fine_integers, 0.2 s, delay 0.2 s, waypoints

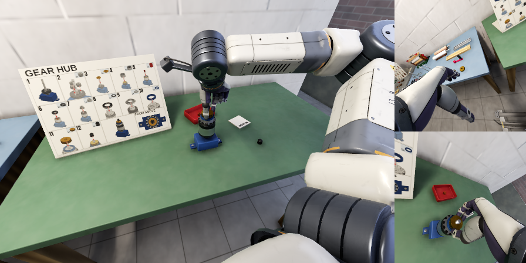R 451 -336 1001, 0 0 -100, 63 -78 0, 30, tips 18 23 124, 23 70 125, 5 66 125, -10 43 56, -22 42 51. L 374 497 1091, 0 0 -100, -100 0 0, 96, tips 15 12 123, 21 -106 124, 4 -106 125, -13 -107 122, -28 -104 102. Base. Head -36 41. Camera 117 -52 1292, 62 -44 -65, -58 -81 0
45085,-33581,100125,29622,10431,-79,2959,1787,2344,12432,2288,7030,12505,518,6577,12471,-1021,4286,5568,-2187,4171,5121,37386,49740,109144,-22181,22202,-12,9600,1503,1198,12309,2112,-10565,12424,399,-10619,12530,-1256,-10691,12154,-2816,-10437,10222,0,0,0,-6203,7111

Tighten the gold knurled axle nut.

45464,-33210,100131,29715,10318,33,1426,2011,4480,11822,2176,5756,12188,628,5947,12198,-961,4165,5670,-2122,4081,5197,37561,49944,108958,-22204,22224,-15,9600,1502,1198,12309,2112,-10565,12424,399,-10619,12530,-1256,-10691,12154,-2816,-10437,10222,-4,-4,2,-6196,7112
